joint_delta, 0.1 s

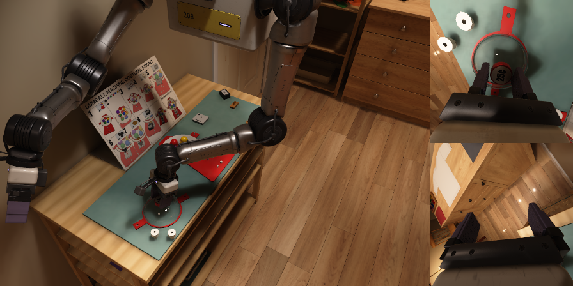R joints 49 9 -37 68 20 -68 65, 731 -109 373, 62 11 -78, -40 -80 -44, 94. L joints 8 3 -47 80 2 -71 25, 385 -12 77, 24 -9 -97, -37 -93 0, 45. Torso joints 698. Base. Camera 888 495 999, -62 -37 -69, -51 86 0

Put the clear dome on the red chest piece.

L500500500500500501500487
